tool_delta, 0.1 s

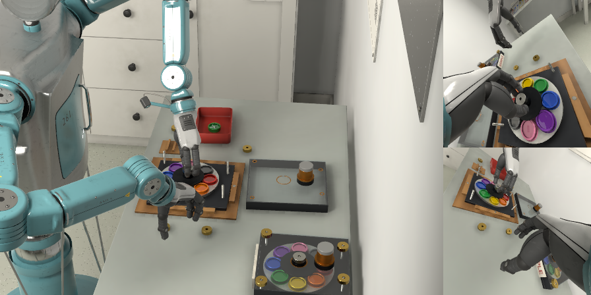R -102 1057 1238, 0 100 0, 67 0 74, 70, tips 15 4 125, 24 89 126, 6 89 125. L -93 1084 1488, 1 100 0, -36 0 93, 30, tips 15 -24 124, 24 -69 125, 7 -70 126. Base. Camera 1150, 0 57 82, 100 1 0

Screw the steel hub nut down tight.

R500499500t500500500i500500500m500500500 L501499500500500457499t500500500i500500500m500500500 B500500500
